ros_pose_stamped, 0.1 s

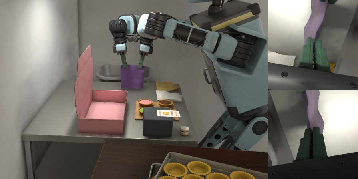R 518 -117 136, -19 0 -98, 2 100 0, 3. L 436 -111 136, 19 0 -98, -2 -100 0, 4. Base. Camera 460 1450 580, 0 -94 -35, -100 -1 3
right_pose: {position: {x: 0.5177, y: -0.1173, z: 0.1355}, orientation: {x: -0.008, y: -0.995, z: 0.000, w: 0.095}}
right_gripper: {position: 0.0035}
left_pose: {position: {x: 0.4357, y: -0.1114, z: 0.1361}, orientation: {x: -0.995, y: 0.009, z: -0.096, w: 0.001}}
left_gripper: {position: 0.0038}
base: {forward: 0.0000, left: 0.0000, turn_left: 0.000}

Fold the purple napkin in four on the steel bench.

right_pose: {position: {x: 0.5178, y: -0.1175, z: 0.1352}, orientation: {x: -0.008, y: -0.995, z: 0.001, w: 0.095}}
right_gripper: {position: 0.0052}
left_pose: {position: {x: 0.4357, y: -0.1114, z: 0.1360}, orientation: {x: -0.995, y: 0.009, z: -0.096, w: 0.001}}
left_gripper: {position: 0.0048}
